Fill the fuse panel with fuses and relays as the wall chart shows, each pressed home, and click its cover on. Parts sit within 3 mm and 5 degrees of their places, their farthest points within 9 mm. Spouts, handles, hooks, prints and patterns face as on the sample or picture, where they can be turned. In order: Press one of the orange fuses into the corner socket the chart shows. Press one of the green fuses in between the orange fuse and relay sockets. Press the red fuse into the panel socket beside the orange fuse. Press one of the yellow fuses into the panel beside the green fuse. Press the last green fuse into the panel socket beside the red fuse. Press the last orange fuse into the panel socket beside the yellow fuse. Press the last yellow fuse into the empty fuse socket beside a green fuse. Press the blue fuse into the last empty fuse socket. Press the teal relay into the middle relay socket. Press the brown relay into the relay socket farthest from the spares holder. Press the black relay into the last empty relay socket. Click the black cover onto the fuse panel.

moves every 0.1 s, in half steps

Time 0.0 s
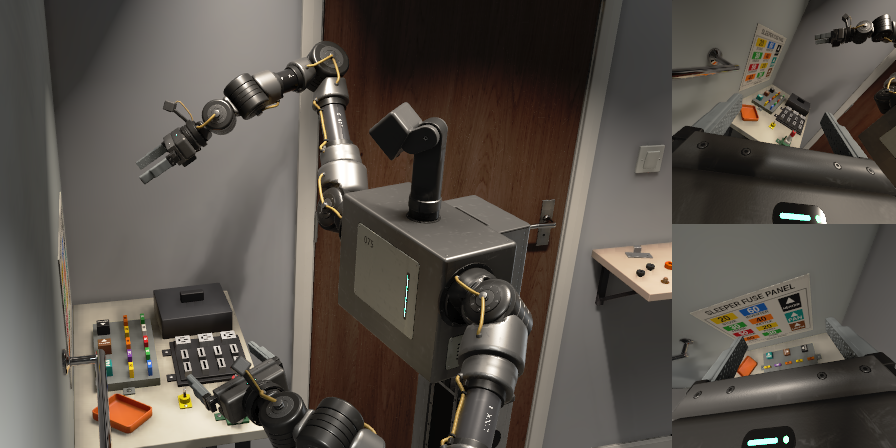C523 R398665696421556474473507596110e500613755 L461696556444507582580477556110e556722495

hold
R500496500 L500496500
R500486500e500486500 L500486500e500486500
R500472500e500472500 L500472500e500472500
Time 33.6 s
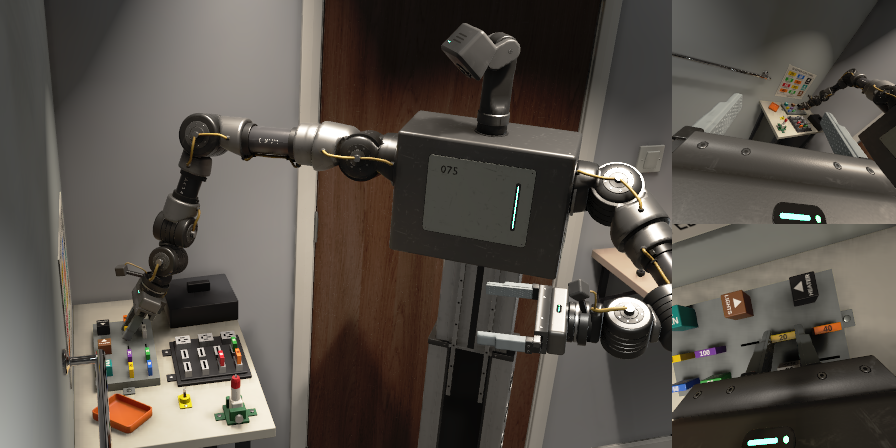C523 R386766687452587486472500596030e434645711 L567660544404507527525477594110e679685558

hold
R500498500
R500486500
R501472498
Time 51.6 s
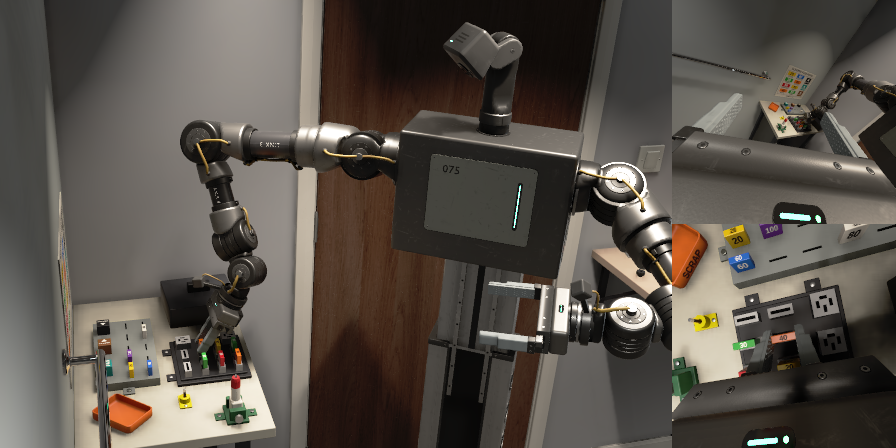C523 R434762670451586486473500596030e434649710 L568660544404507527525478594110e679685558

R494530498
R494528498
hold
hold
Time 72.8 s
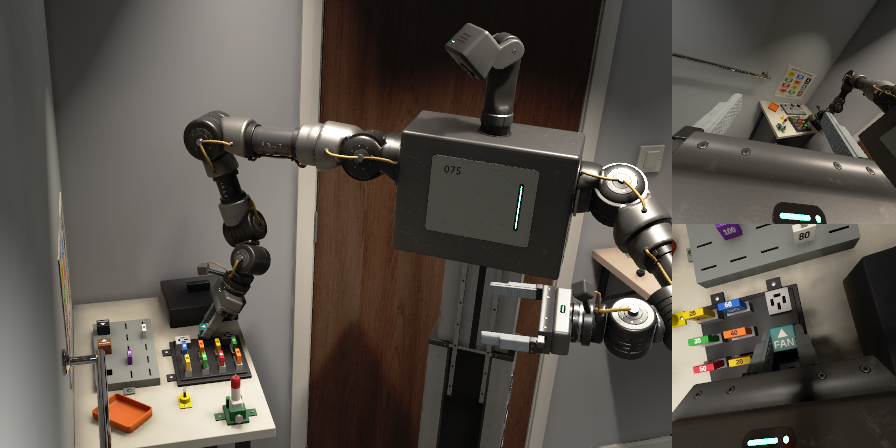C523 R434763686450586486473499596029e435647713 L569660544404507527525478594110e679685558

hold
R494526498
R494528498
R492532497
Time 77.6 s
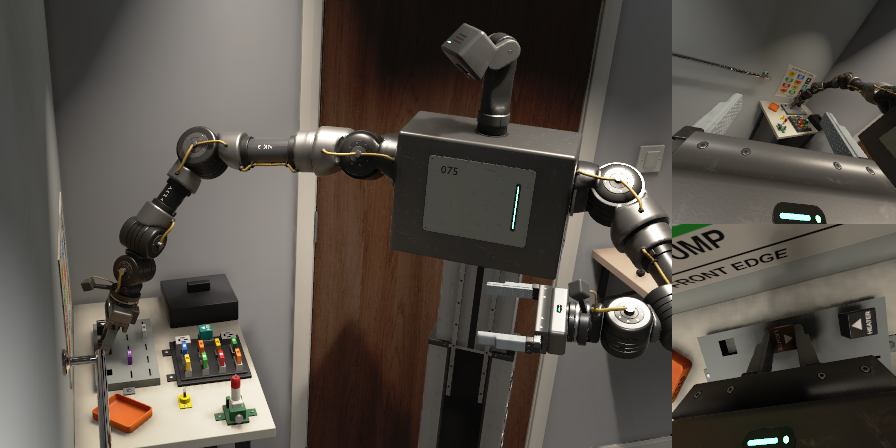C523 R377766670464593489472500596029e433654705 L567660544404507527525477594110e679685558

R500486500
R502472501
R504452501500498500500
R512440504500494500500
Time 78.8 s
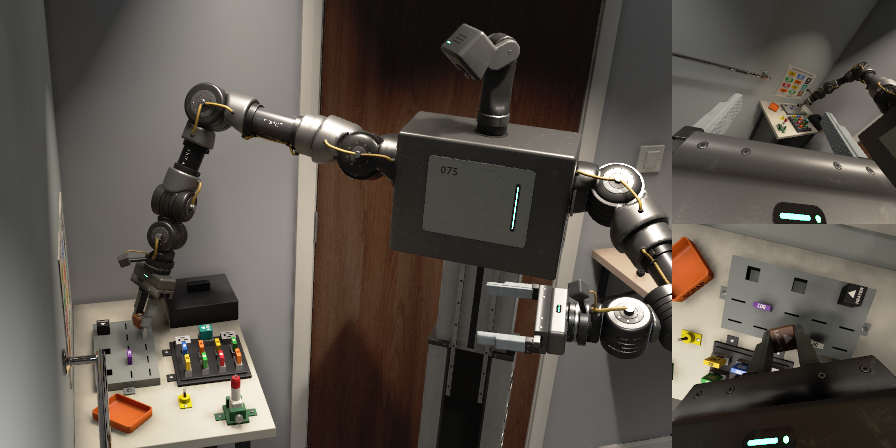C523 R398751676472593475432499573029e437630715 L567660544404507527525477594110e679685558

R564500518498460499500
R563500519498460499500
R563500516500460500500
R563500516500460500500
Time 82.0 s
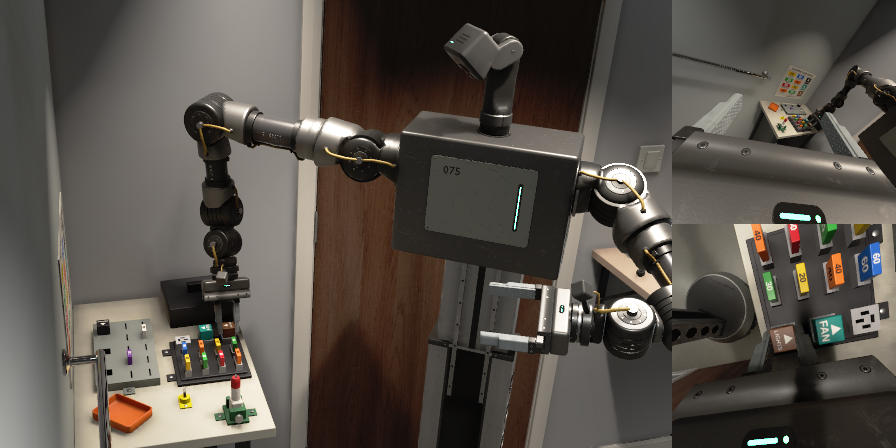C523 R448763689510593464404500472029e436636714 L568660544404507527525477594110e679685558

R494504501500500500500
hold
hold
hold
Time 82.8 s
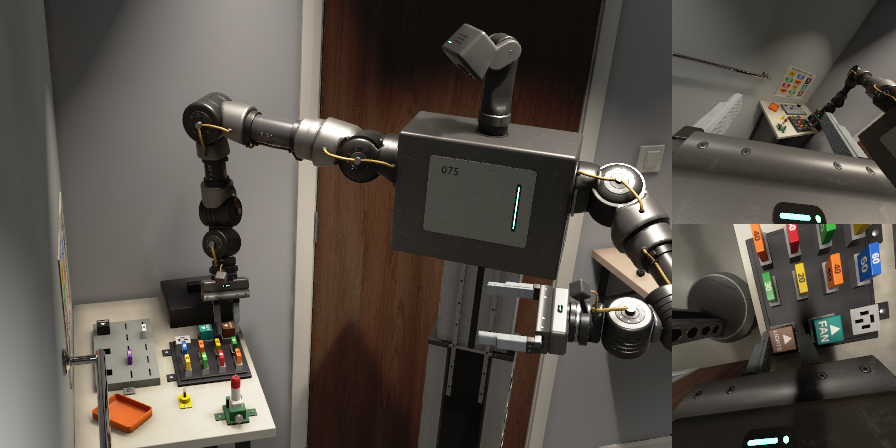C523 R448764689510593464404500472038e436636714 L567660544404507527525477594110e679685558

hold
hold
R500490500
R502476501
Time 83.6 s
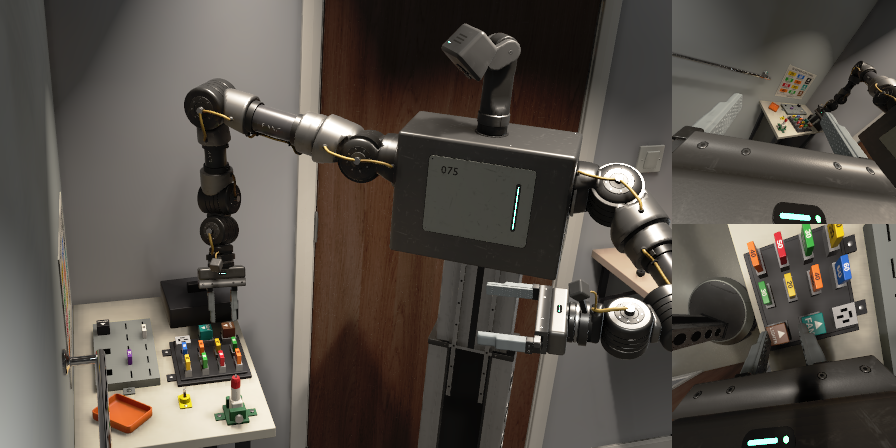C523 R446755690508593464403499477040e437628715 L567660544404507527525477594110e679685558

R442490502500534500500
R434496501500538500500
R430498501500540500500
R432500502499540502500
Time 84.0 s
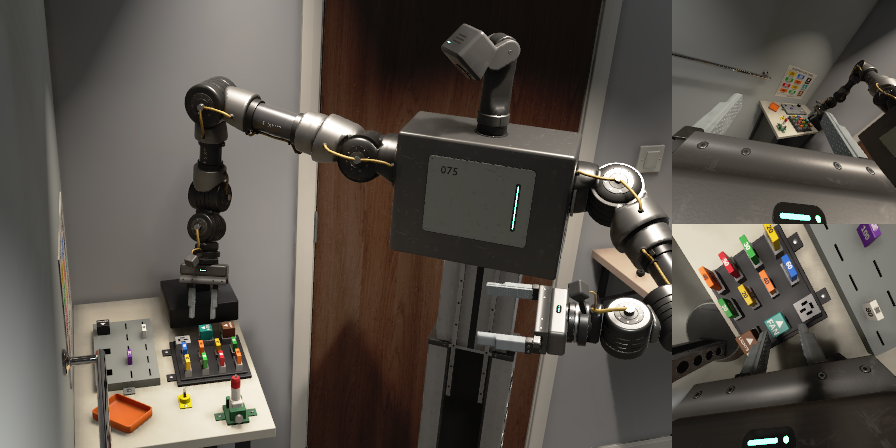C523 R433754690499593463400500503040e438626715 L567660544404507527525477594110e679685558

R433500500499540502500
R433500500500540500500
R432498502500540500500
R432498504500540500500
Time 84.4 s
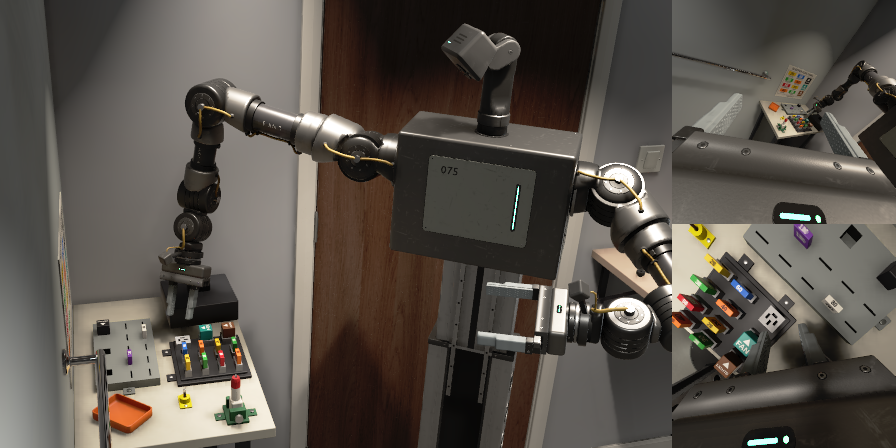C523 R417754690487593465406500534040e438627715 L567660544404507527525477594110e679685558

R432500502500540500500
R432500502500540500500
R432500502499540502500
R433498503499540502500
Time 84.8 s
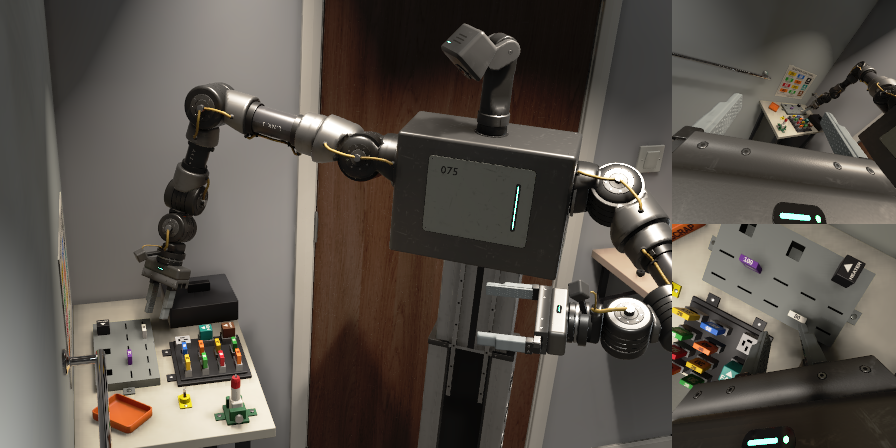C523 R403754691477592469419500559040e437629715 L567660544404507527525477594110e679685558

R433498500500540500500
R432498502500540500500
R432500502502538501500
R432500502502540501500
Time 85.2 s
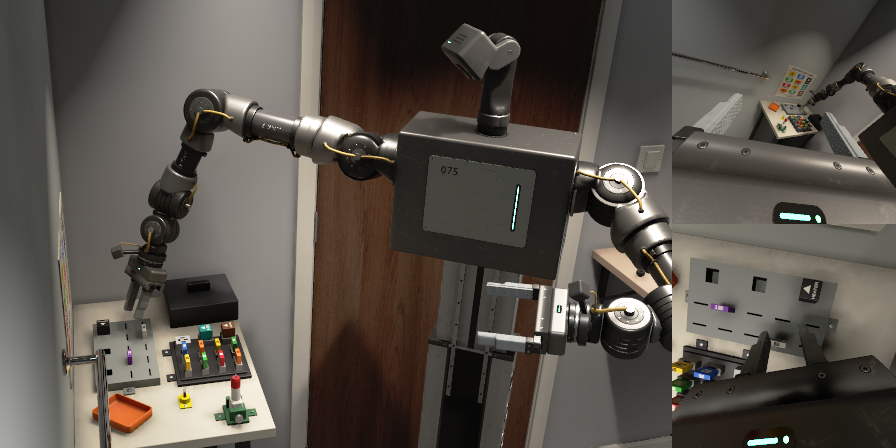C523 R389754691470592477439500579040e436632715 L567660544404507527525477594110e679685558

R433500503500540500500
R433500503500540500500
R436510502500538500500
R440520500502534501500
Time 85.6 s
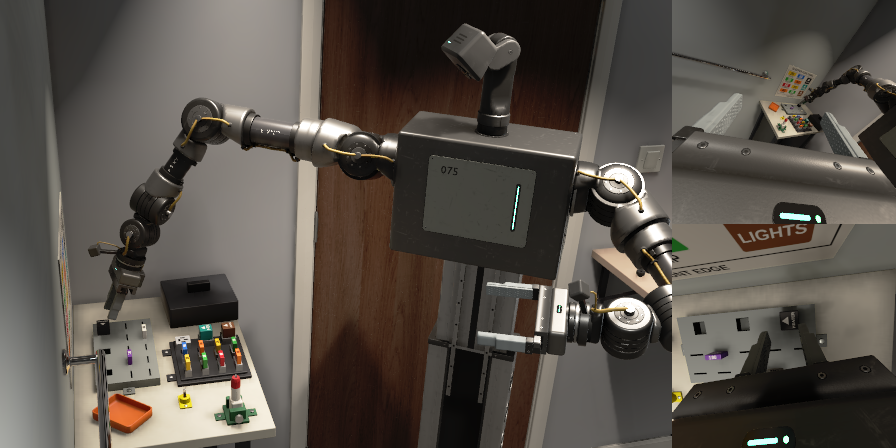C523 R377754692465593485460501592040e435638713 L567660544404507527525477594110e679685558

R459526502500524500500
R476526499500514500500
R490518500500506503500
R497510500
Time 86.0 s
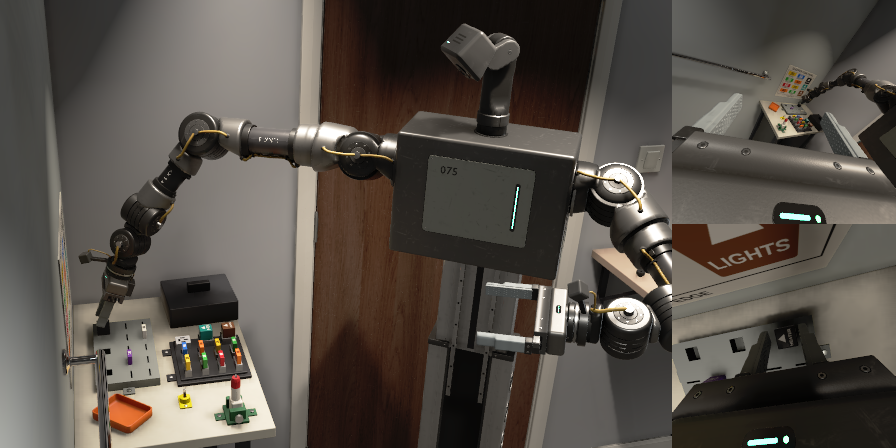C523 R370760691464593489472500596040e434646710 L567660544404507527525477594110e679685558

hold
R502500501500500500500
hold
hold
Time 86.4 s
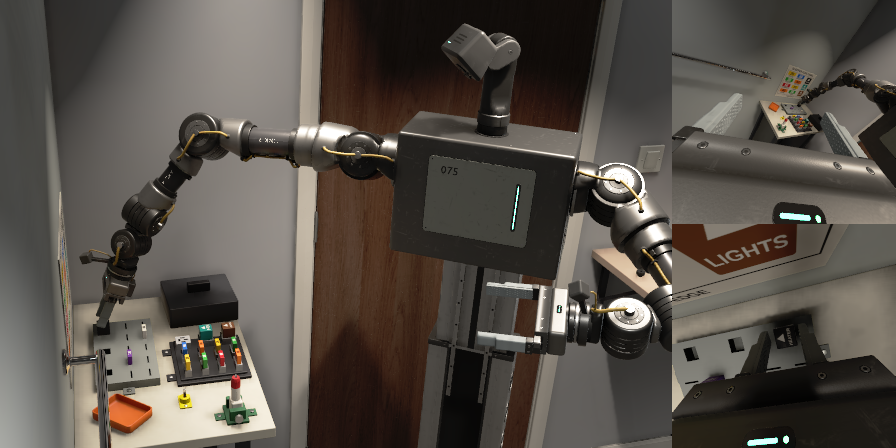C523 R371760692463592489472500596040e434646710 L567660544404507527525477594110e679685558

R503518500
R504532501501500498500
R504532501
R500522500
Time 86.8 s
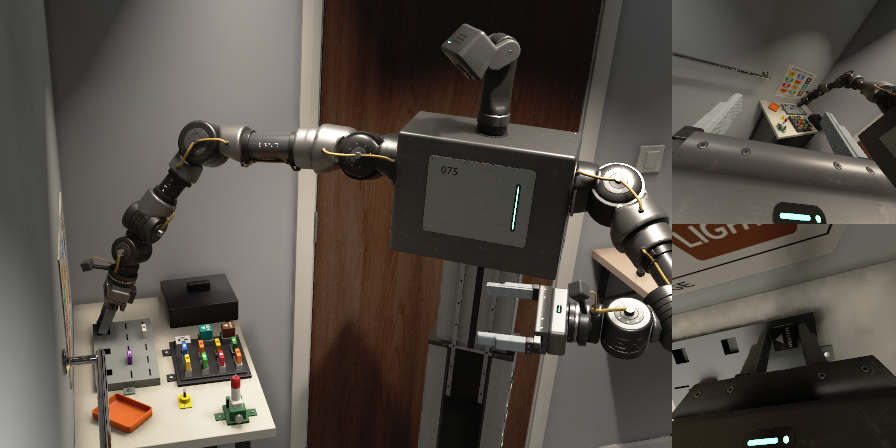C523 R371765692464593490472500596040e434650709 L567660544404507527525477594110e679685558

hold
hold
R502498501
R502500501500500500460
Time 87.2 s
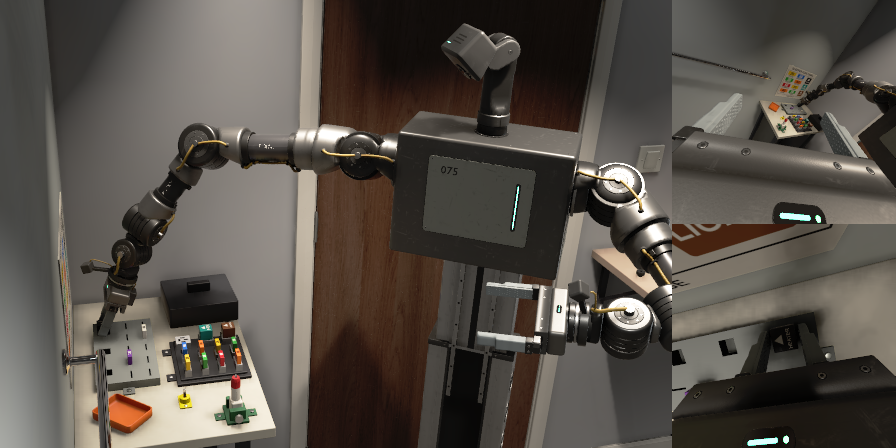C523 R371766692464593490472500596040e434651708 L567660544404507527525477594110e679685558

hold
R500500500
hold
hold
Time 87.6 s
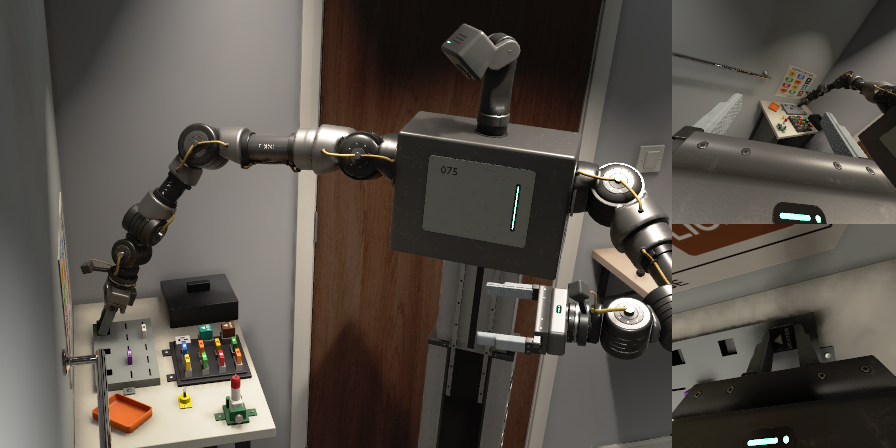C523 R371766692464593490472500596029e434651708 L567660544404507527525477594110e679685558

hold
R500492500
R500480500
R503462500500502500500
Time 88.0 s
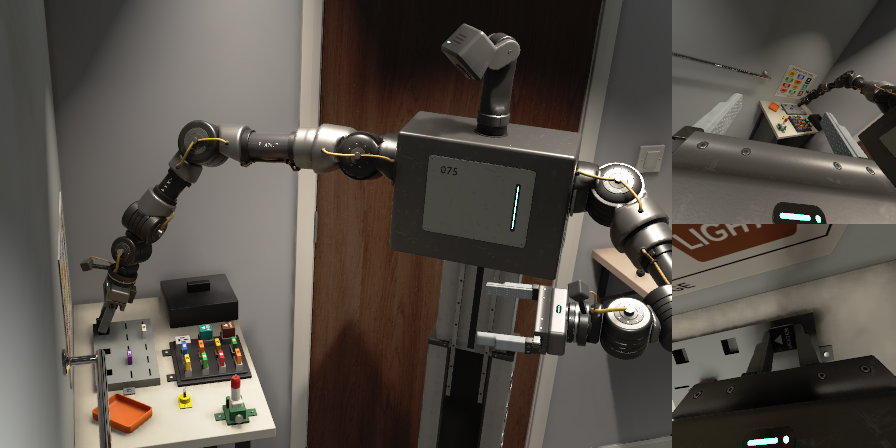C523 R371764692464593490472500596029e434650709 L567660544404507527525477594110e679685558

R506446499500504500500
R514438498500512500500
R526442495500522500500
R536460495500532500500
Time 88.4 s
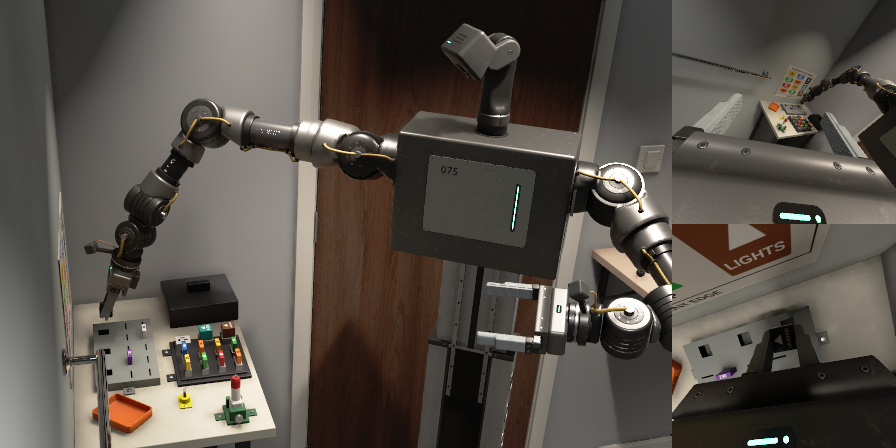C523 R374753691463593493481500598029e435639712 L567660544404507527525477594110e679685558

R542480494500536500500
R543494492500540500500
R545500493501540498500
R545500493501540498500
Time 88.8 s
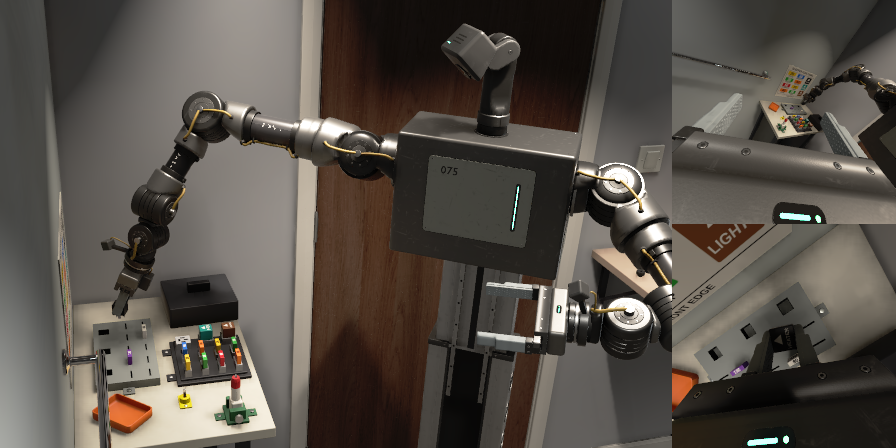C523 R384751690463593505511500599029e435635713 L567660544404507527525477594110e679685558

R545500493500540500500
R546500492500540500500
R546500492500540500500
R545500493500540500500
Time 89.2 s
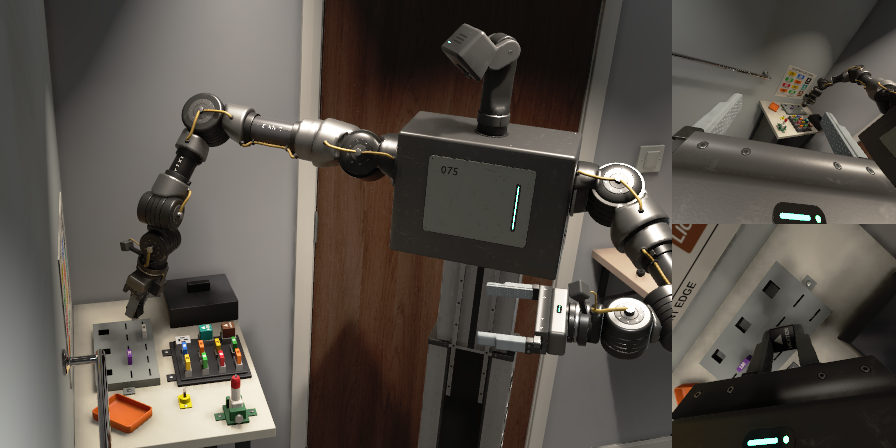C523 R393751688465593515539500592029e435637712 L567660544404507527525477594110e679685558

R545500493500540500500
R545500493500540500500
R545500493501540498500
R545500493500540500500
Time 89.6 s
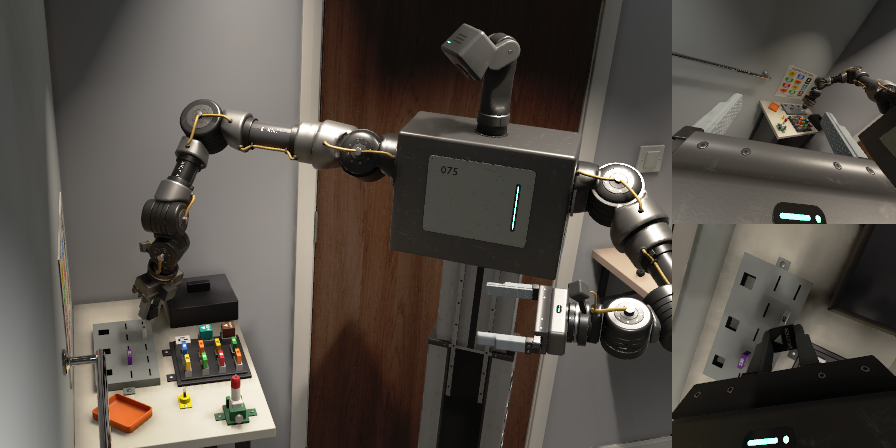C523 R402751687471593524563500577029e434640710 L567660544404507527525477594110e679685558

R545500493500540500500
R546500492500540500500
R545500493501542498500
R545504493500540500500
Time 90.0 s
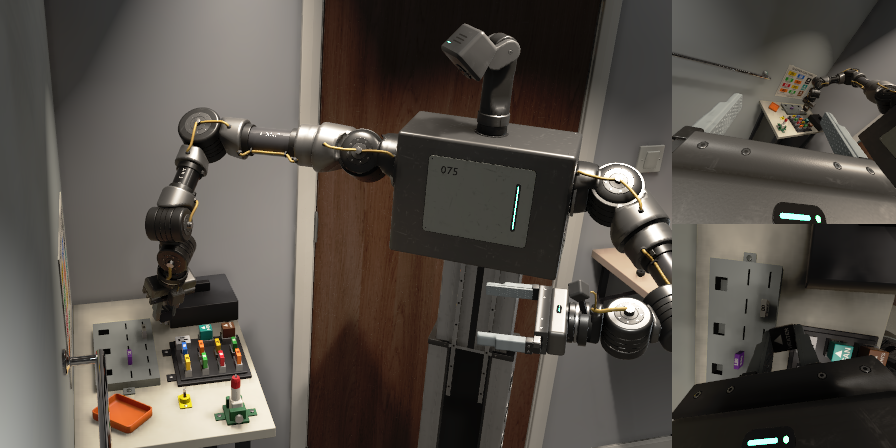C523 R411751685479593531583500556029e433645708 L567660544404507527525477594110e679685558

R545506493500540500500
R543516492500538500500
R540526493500536500500
R532534497500528500500
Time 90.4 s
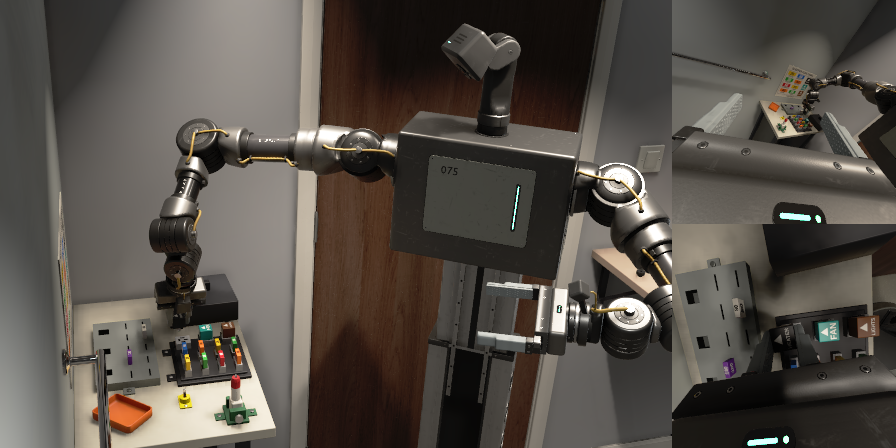C523 R420755684487593535594501533029e433650705 L567660544404507527525477594110e679685558

R518532499501516498500
R508524499501508498500
R503512500
R500506500
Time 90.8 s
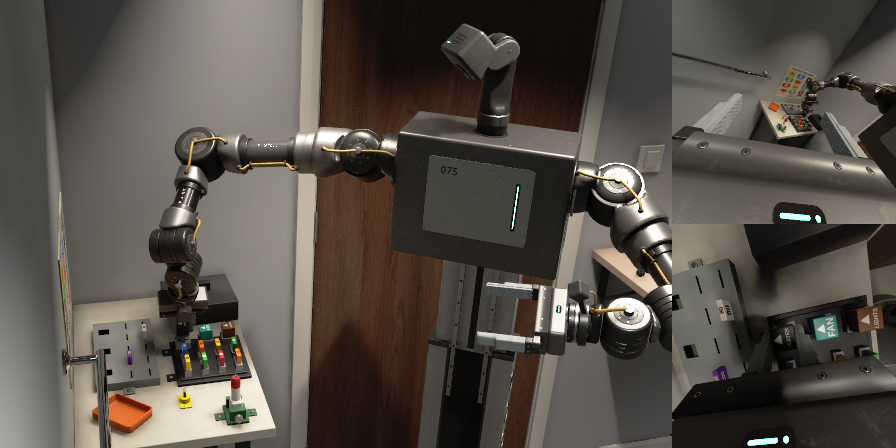C523 R422759684490592537596500528029e433654702 L567660544404507527525477594110e679685558

hold
hold
hold
R500502500497500500500
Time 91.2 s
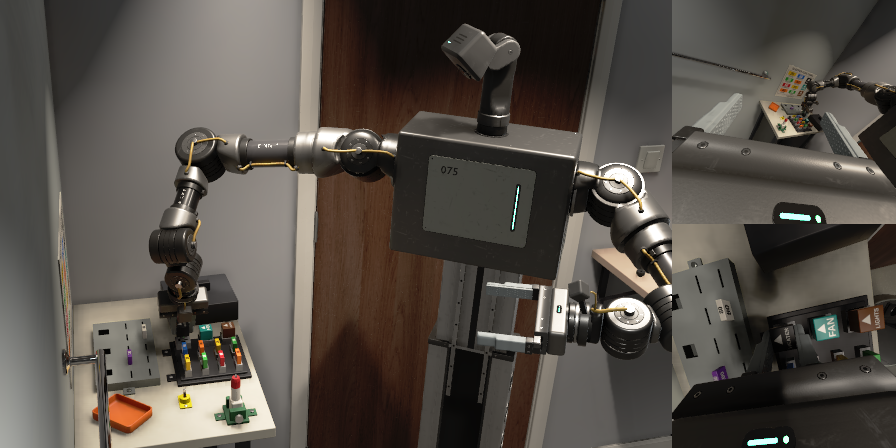C523 R421759684490593536596500528029e433655702 L567660544404507527525477594110e679685558

R502504501
R502508501
R502512501
R500520500
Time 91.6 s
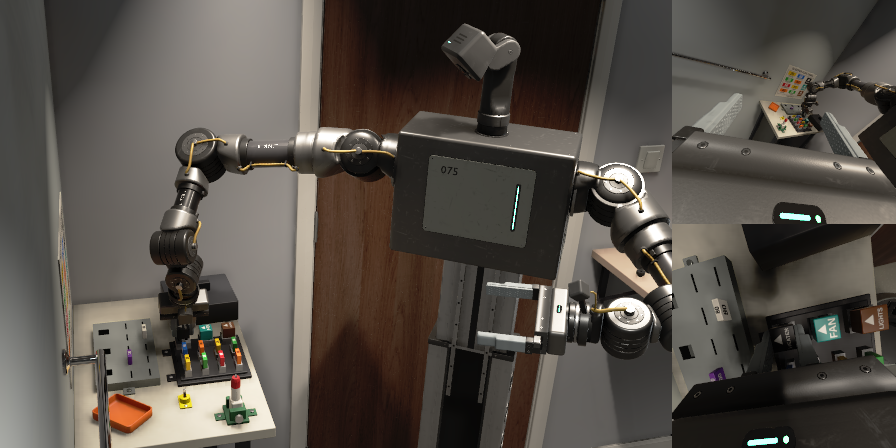C523 R422761684490593535596500528029e433655702 L567660544404507527525477594110e679685558

R499524502
R499526502
R499526502
R498530503
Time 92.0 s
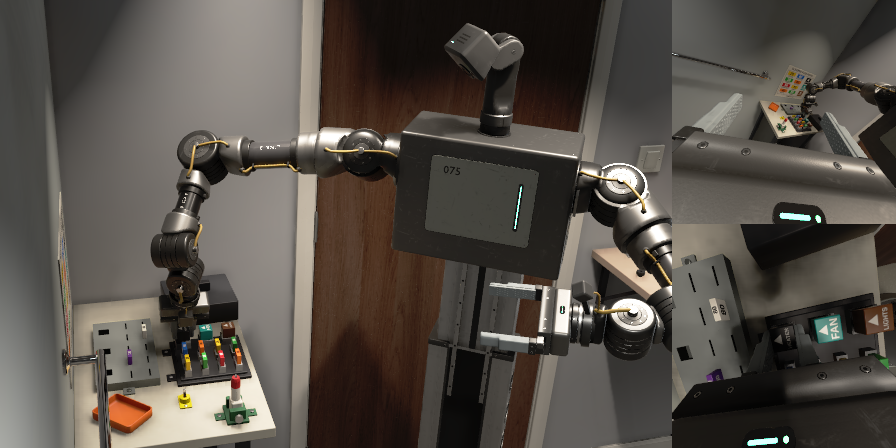C523 R422763684489593536596501528029e433657702 L568660544404507527525478594110e679685558

R498532503498500499500
R498532503
R498532503
R499528504e499504492
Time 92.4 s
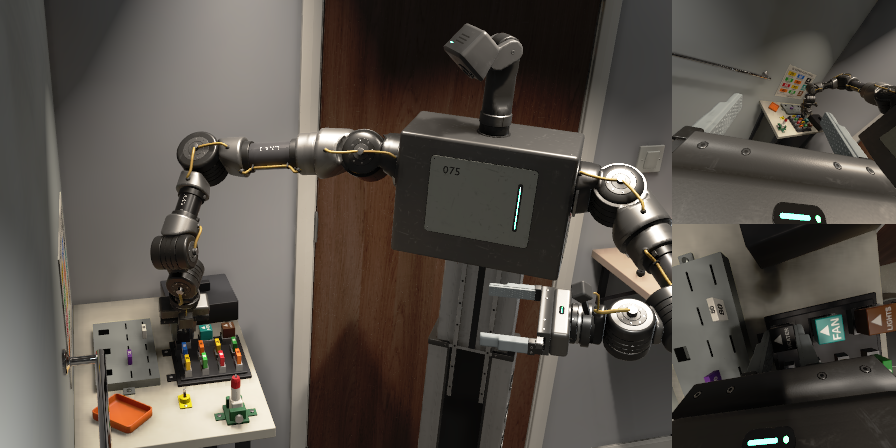C523 R422764684489593536596501528029e433657701 L568660544404507527525477594110e679685558

R499530504e500510493
Re500512493
hold
hold
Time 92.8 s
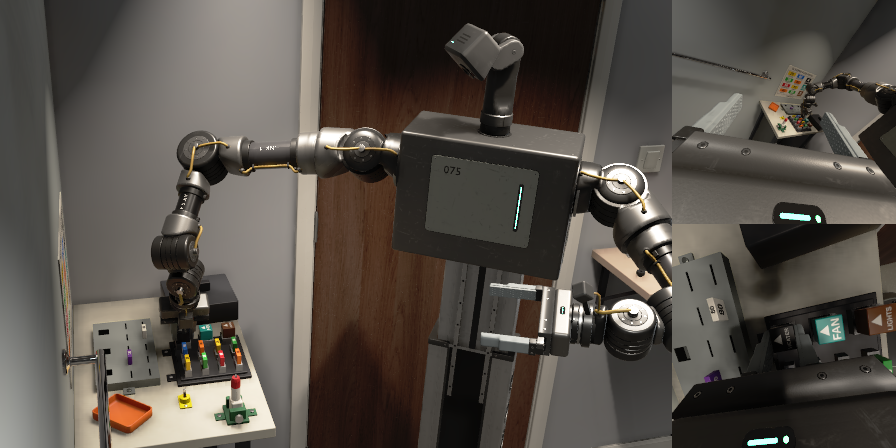C523 R422764684489593536596501528029e432657701 L568660544404507527525477594110e679685558

hold
hold
R499516502
R500504500500500497511
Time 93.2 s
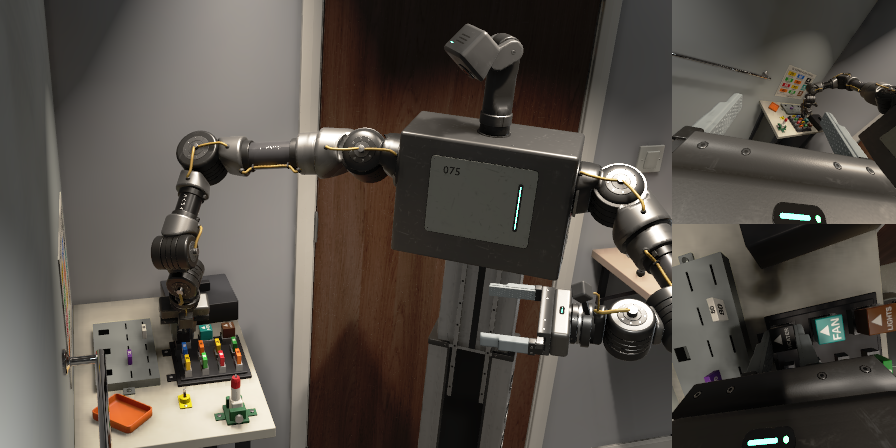C523 R422764684489593536596501528029e432657701 L568660544404507527525477594110e679686558

R500502500
hold
R503498500
R504494498
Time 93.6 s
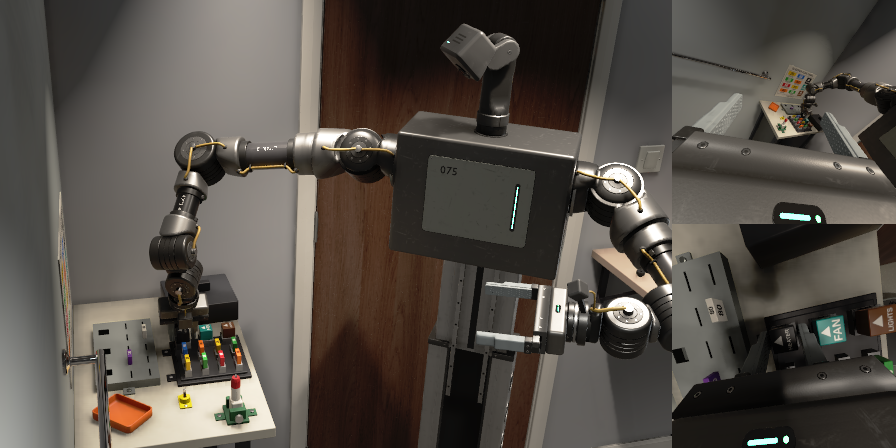C523 R422764684490593536596500528040e433656701 L567660544404507527525477594110e679685558

R501484498 L503500500
R499472502
R498456509
R500444520502500501537
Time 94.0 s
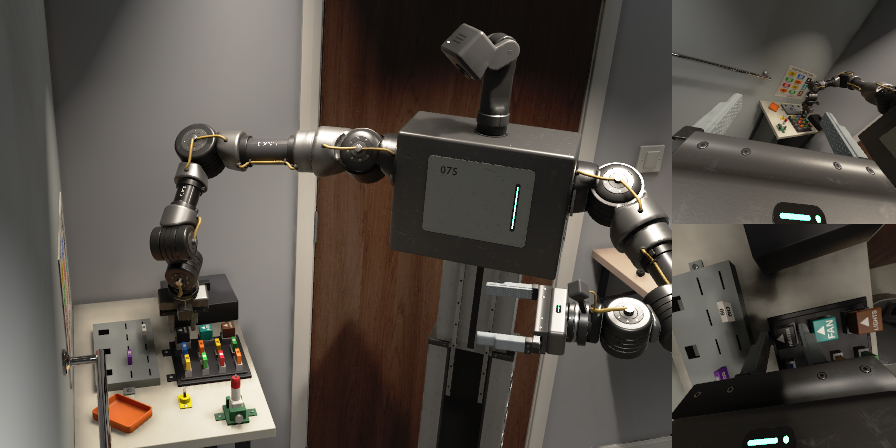C523 R421757685490593536596500528040e433653703 L567660544404507527525477594110e679685558

R504444545502498501500
R505452571503498500500
R505472591504498501500
R505490598504498501500
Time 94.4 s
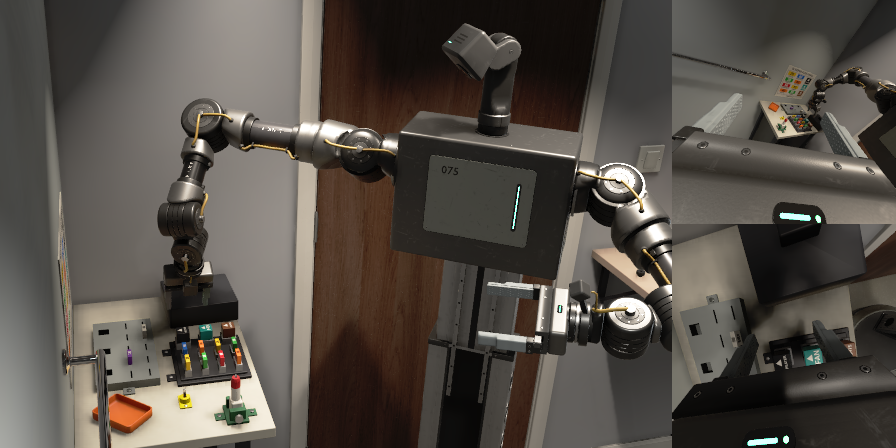C523 R423749699488592538596500529077e434640711 L567660544404507527525477594110e679685558

R504498600504496501500
R502500598
R504500600503496502500
R505500598504496501500
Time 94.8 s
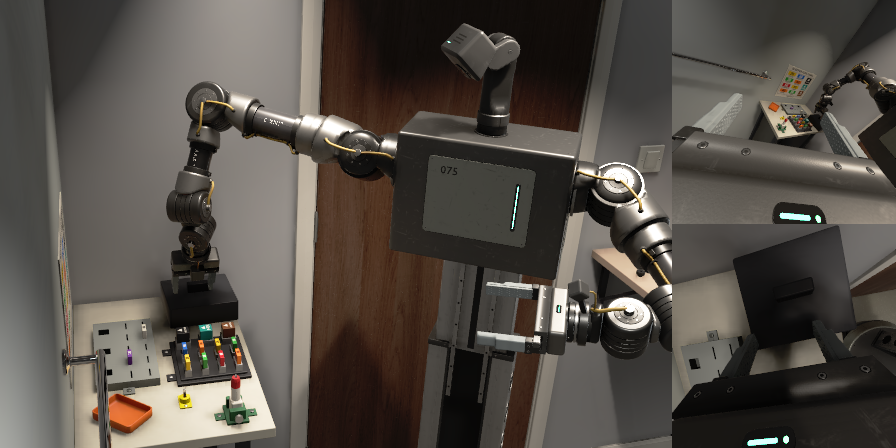C523 R423749720486591540595500532077e437630716 L567660544404507527525477594110e679685558

R507500592
R504504582502498501500e511482518
R501508556502498501500e506494512
R500510527
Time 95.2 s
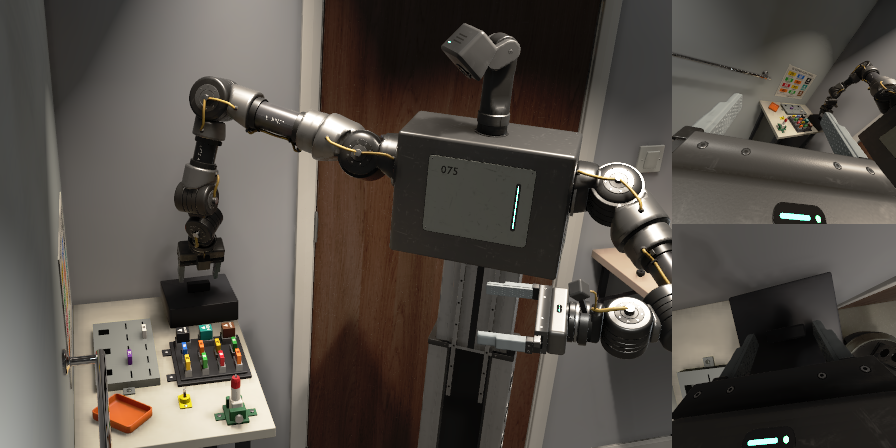C523 R424750734485590541594500533077e439626719 L567660545404507527525478594110e679685558

R501508508
hold
hold
R500500500
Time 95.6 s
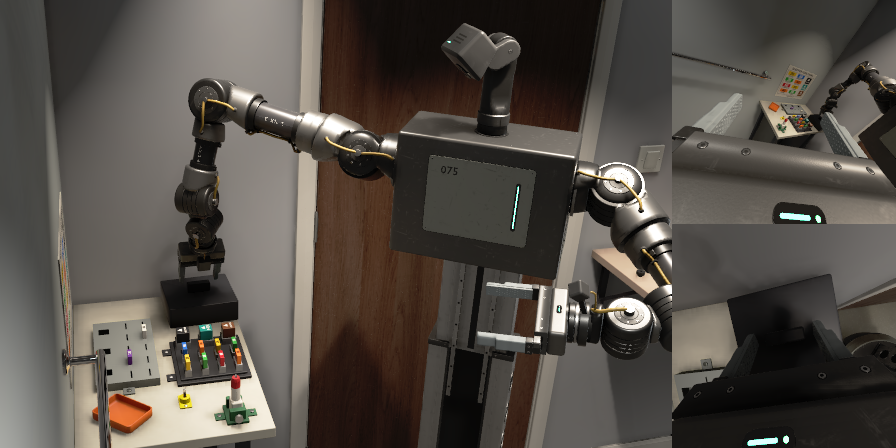C523 R424751735485590541594500533077e439627719 L567660544404507527525477594110e679685558

hold
hold
hold
R498516499
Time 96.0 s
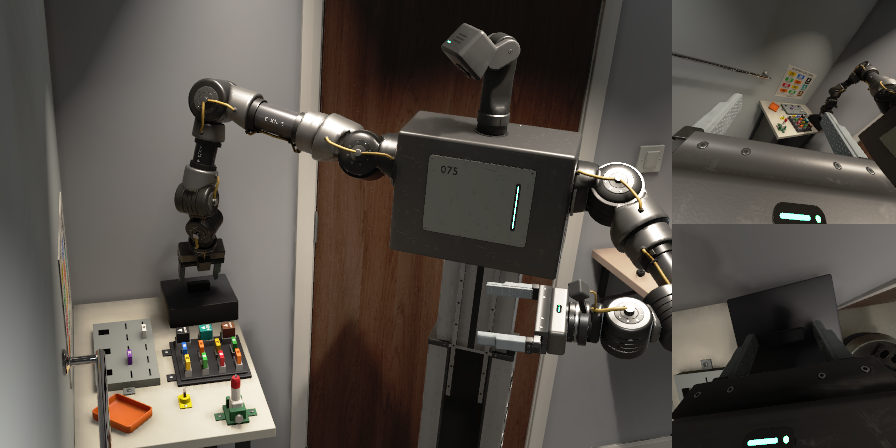C523 R424751735485590541594500533077e439627719 L567660544404507527525477594110e679685558

R498530499
R498532499502500501500
R500522500
R500512500
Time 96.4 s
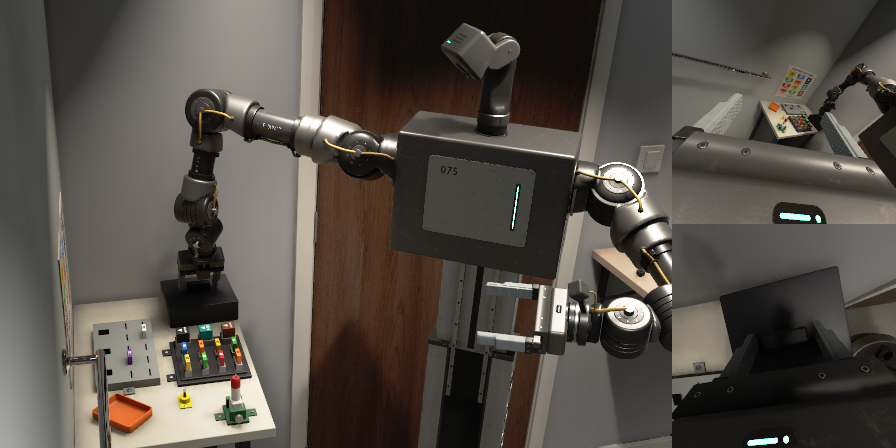C523 R423757735485590542594500533077e437632717 L567660544404507527525477594110e679685558

hold
hold
R503498500500500500460
R500500500500500500460
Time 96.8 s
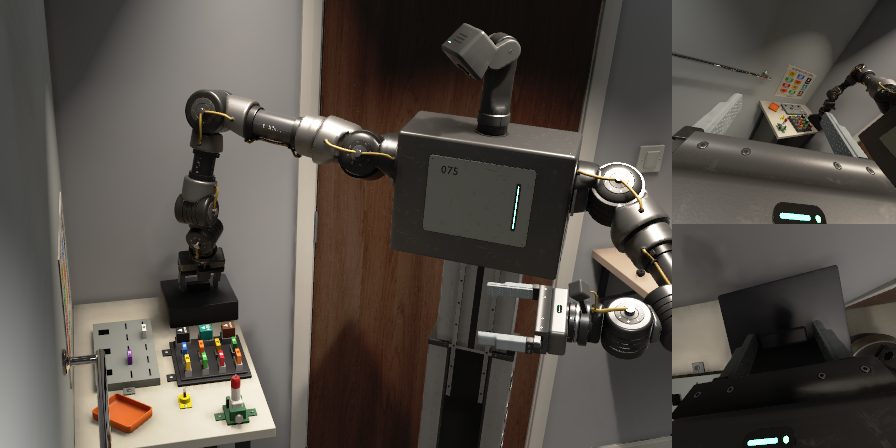C523 R424757735485590542594500533071e437633717 L567660544404507527525477594110e679685558

R500500500500500500460
R500500500500500500460
R500500500500500500490
R500500500500500500490
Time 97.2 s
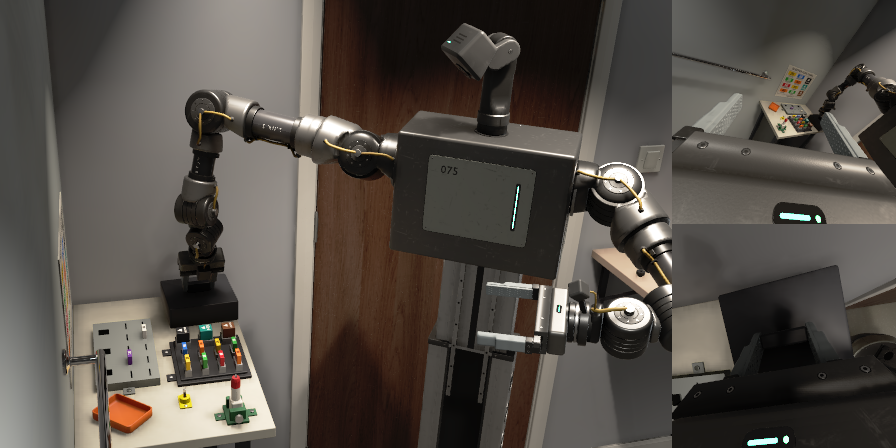C523 R424757735485590542594500533058e437633717 L567660544404507527525477594110e679685558

R500498500500500500490
R500486500
R500470500
R502450501
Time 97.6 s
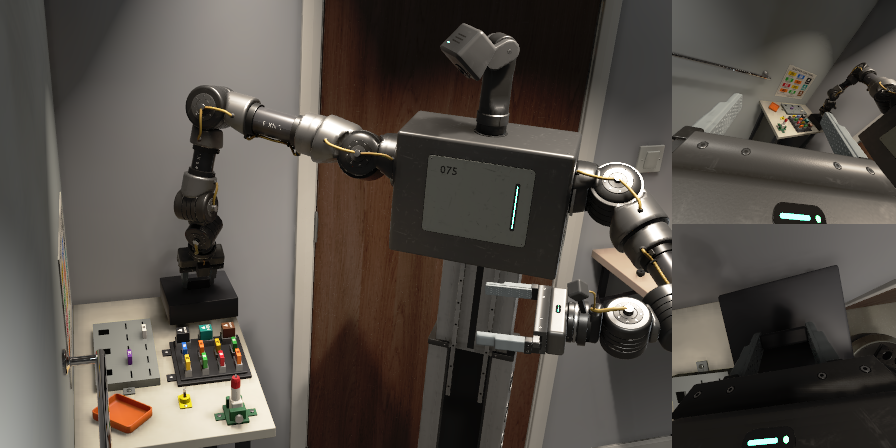C523 R423753735485590542594500533058e438630717 L567660544404507527525477594110e679685558

R503436500
R504434495500496500500
R503442485500490500500
R507462470500480500500
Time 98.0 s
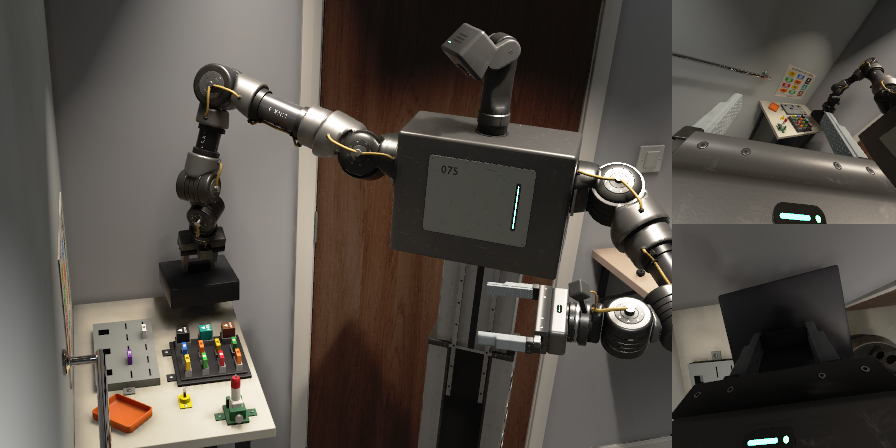C523 R424741733483590541593500538058e441619720 L567660544404507527525477594110e679685558

R509482457500470500500
R512494447500464500500
R513498445500462500500
R514500443500462500500
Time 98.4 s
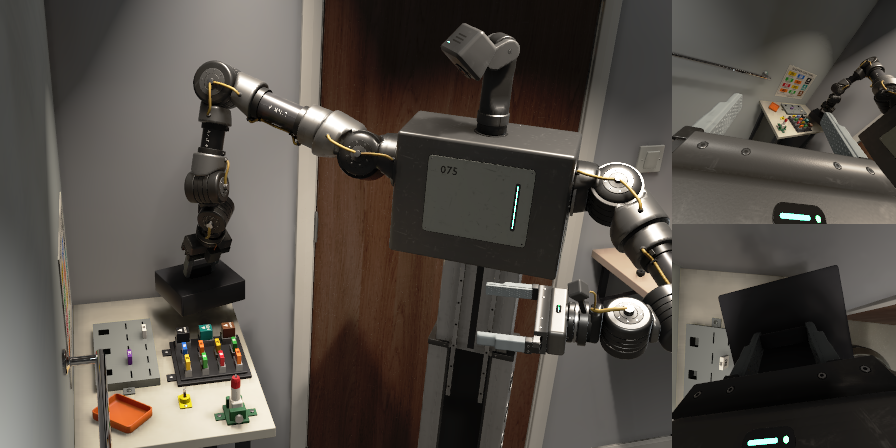C523 R426740722473590535580500560058e442618720 L567660544404507527525477594110e679685558

R516500445500462500500
R516498445500462500500
R514498443500460500500
R513498442500460500500
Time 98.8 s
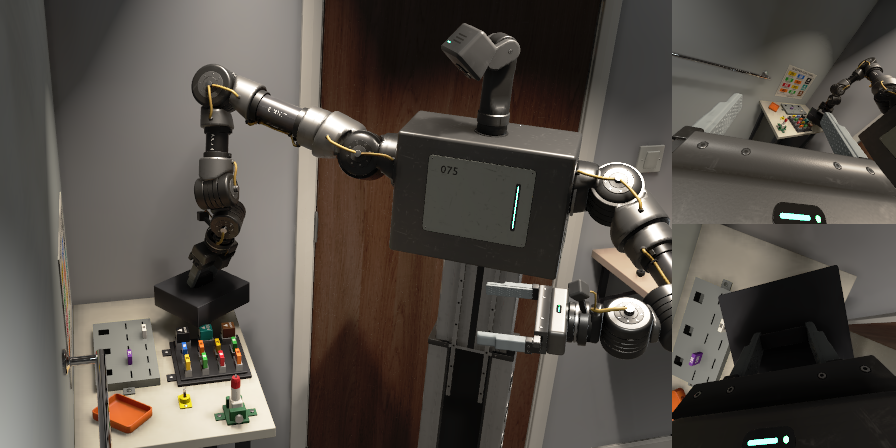C523 R429740712465590528563500578058e441620719 L567660544404507527525477594110e679685558

R514500443500460500500
R514500443500462500500
R514498443500462500500
R514498443500460500500
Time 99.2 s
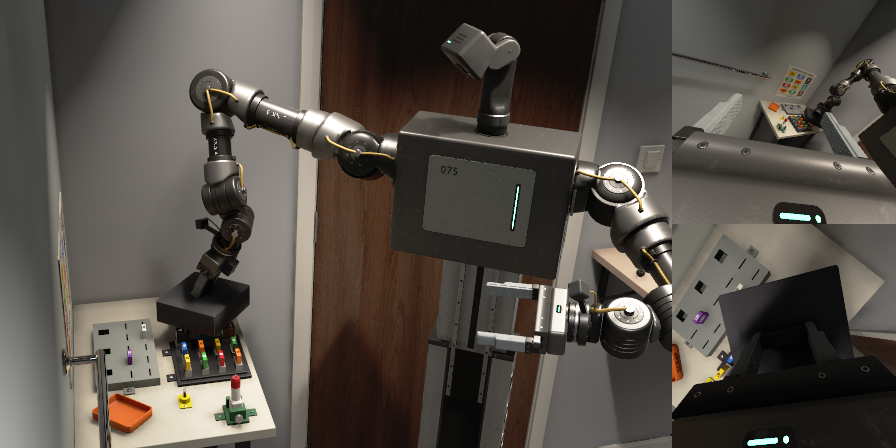C523 R431740700459590517539500592058e439623718 L567660544404507527525477594110e679685558

R514498443498460499500
R514498443498460499500
R514498443500462500500
R514498443500462500500
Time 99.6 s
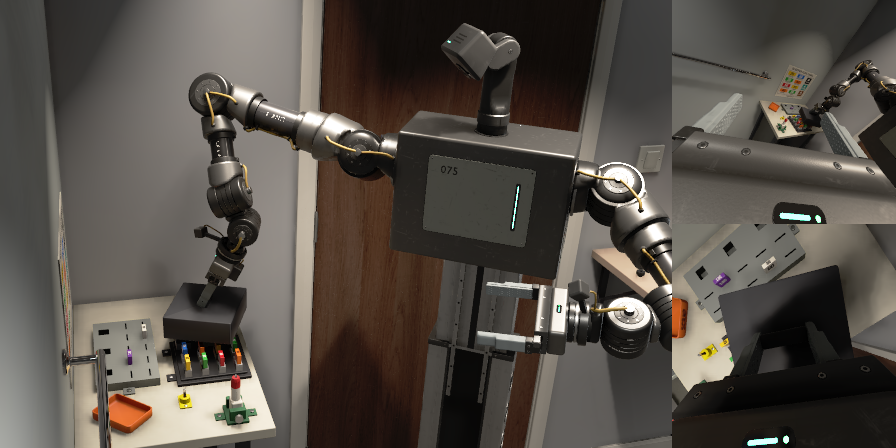C523 R434740689456590505511500599058e439625718 L567660544404507527525477594110e679685558

R514498443500460500500
R513498445500460500500e501516508
R513500445500462500500
R512510454500468500500
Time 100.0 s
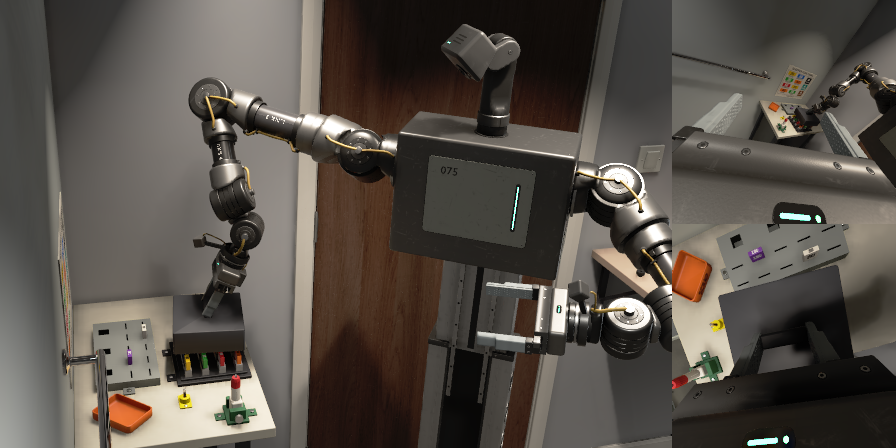C523 R437740676457590492480500598058e439629718 L567660544404507527525477594110e679686558

R511522466500476500500
R507534480497488500500
R503540492
R500536500500498500500
